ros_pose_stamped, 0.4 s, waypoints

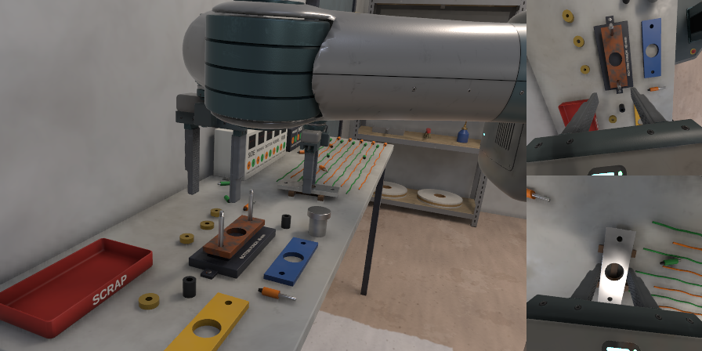R 481 -339 827, -1 0 -100, -6 -100 0, 56. L 608 126 948, 0 0 -100, -99 16 0, 72. Base. Camera 381 786 1194, 20 -94 -29, -97 -22 6
right_pose: {position: {x: 0.4811, y: -0.3389, z: 0.8269}, orientation: {x: 1.000, y: -0.030, z: -0.004, w: 0.000}}
right_gripper: {position: 0.0557}
left_pose: {position: {x: 0.6077, y: 0.1263, z: 0.9478}, orientation: {x: -0.650, y: 0.760, z: 0.002, w: 0.001}}
left_gripper: {position: 0.0720}
base: {forward: 0.0000, left: 0.0000, turn_left: 0.000}

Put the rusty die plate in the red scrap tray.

right_pose: {position: {x: 0.4810, y: -0.3389, z: 0.8265}, orientation: {x: 1.000, y: -0.029, z: -0.002, w: 0.001}}
right_gripper: {position: 0.0455}
left_pose: {position: {x: 0.5823, y: 0.0556, z: 0.9068}, orientation: {x: -0.649, y: 0.761, z: 0.002, w: 0.000}}
left_gripper: {position: 0.0719}
base: {forward: 0.0001, left: 0.0000, turn_left: 0.000}
